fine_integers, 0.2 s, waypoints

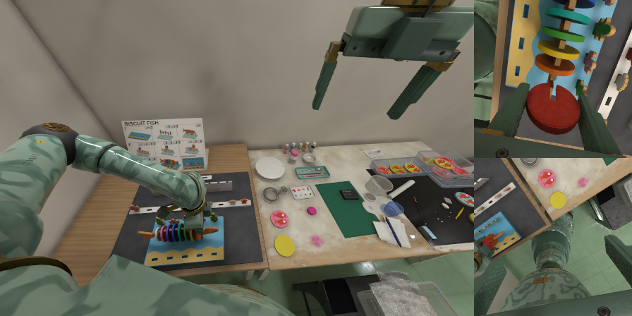R 398 -105 594, 0 0 -100, 0 -100 0, 110. L 289 201 174, 1 0 -100, 94 34 1, 52. Base. Camera 105 21 722, 67 18 -71, 26 -96 0
39803,-10544,59369,-31415,-14,39,11000,28853,20130,17402,18067,25676,114,5196,0,0,0

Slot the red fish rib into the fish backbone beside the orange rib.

39803,-10529,59370,-31415,-13,40,11000,28781,20105,16890,18071,25679,109,5033,3,-12,0
